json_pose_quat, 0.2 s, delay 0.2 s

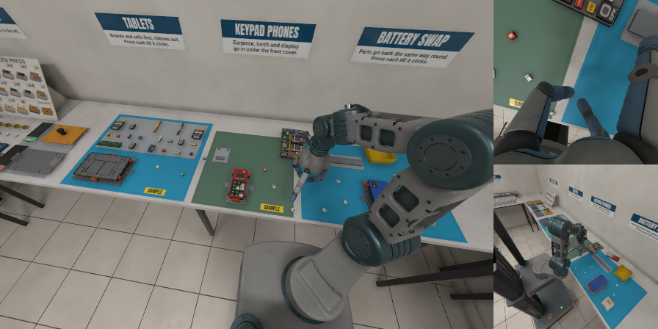R 427 -19 76, 0 0 -100, -47 -88 0, 14, tips 0 -16 157, 124 0 138, 0 16 158, -124 0 138. Base. Camera 13 170 693, 59 6 -81, 11 -99 0
{"arm": {"position": [0.427, -0.019, 0.076], "rotation": [0.001, -0.970, 0.244, 0.001], "gripper": 0.014, "thumb": [0.000, -0.016, 0.157], "index": [0.124, 0.000, 0.138], "middle": [0.000, 0.016, 0.158], "ring": [-0.124, 0.000, 0.138]}, "base": [0.000, 0.000, 0.000]}

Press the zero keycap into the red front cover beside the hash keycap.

{"arm": {"position": [0.448, -0.113, 0.072], "rotation": [-0.002, -0.948, 0.318, 0.000], "thumb": [0.000, -0.017, 0.157], "middle": [0.000, 0.017, 0.157]}}
